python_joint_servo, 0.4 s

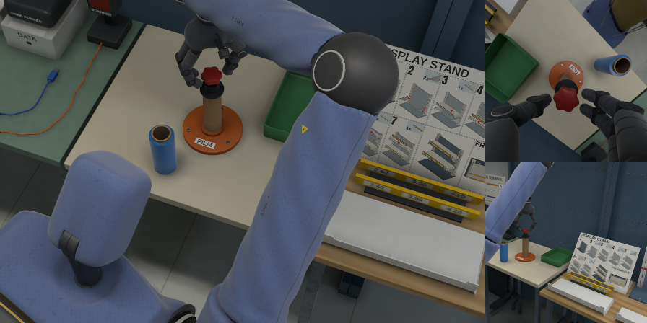R joints 142 0 -114 101 -56 46 47, 610 203 224, 0 1 -100, -84 55 0, 52, tips 0 -38 176, 15 37 178, -15 36 178. Torso joints 452. Camera -167 -453 1445, 44 31 -84, 62 -79 2
arm.servo_j([2.476, 0.008, -1.982, 1.759, -0.972, 0.807, 0.824])
arm.gripper.move(0.052)
arm.move_thumb(0.000, -0.038, 0.176)
arm.move_index(0.015, 0.037, 0.178)
arm.move_middle(-0.015, 0.036, 0.178)
torso.move(0.452)

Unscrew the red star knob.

arm.servo_j([2.392, 0.030, -1.876, 1.740, -1.139, 0.759, 1.571])
arm.move_index(0.015, 0.037, 0.177)
arm.move_middle(-0.015, 0.037, 0.178)
